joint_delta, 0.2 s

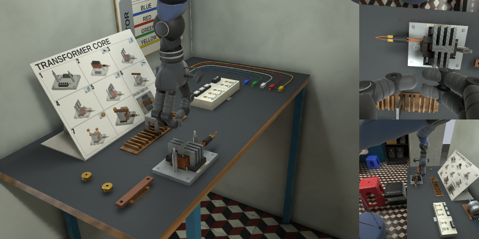R joints -10 113 0 126 -68 12 97, 501 -573 920, -2 1 -100, 84 55 -1, 6, tips 0 -15 159, 15 13 161, -15 14 160. Torso joints 620. Camera 834 261 1390, -34 -82 -46, -92 40 -5

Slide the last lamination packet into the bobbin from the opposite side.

R523493464447492505435499t500500500i500501500m500501500
